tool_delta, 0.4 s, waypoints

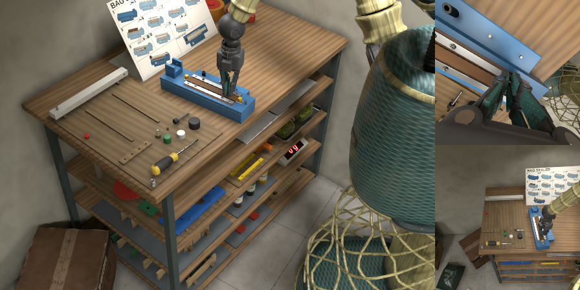R 45 1196 1492, -2 100 -6, 95 0 -31, 7. Base. Camera 1276, 0 70 71, 100 0 0

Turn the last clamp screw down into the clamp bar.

R503494499506501604493 B500500500
